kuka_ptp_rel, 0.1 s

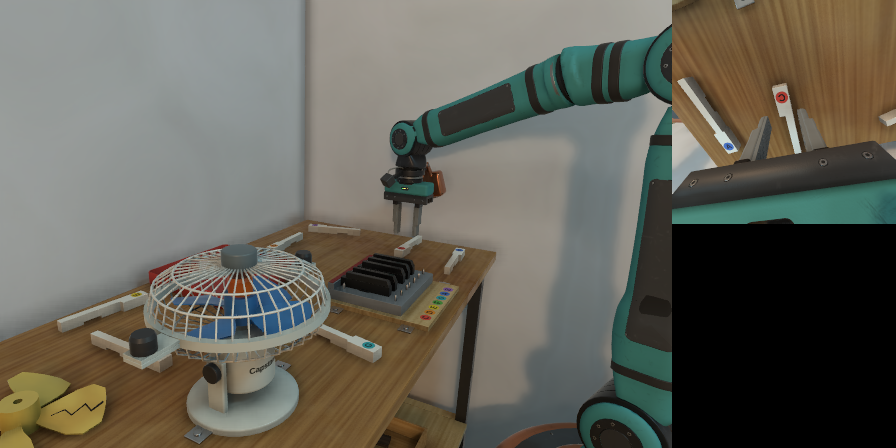R joints 32 -3 113 0 70 71, 523 -288 63, 0 0 -100, 97 -23 0, 38. Camera 344 803 373, 30 -91 -27, -95 -32 2

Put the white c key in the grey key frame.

PTP_REL {A1 -0.04, A2 0.18, A3 0.32, A4 0.00, A5 -0.50, A6 0.04}
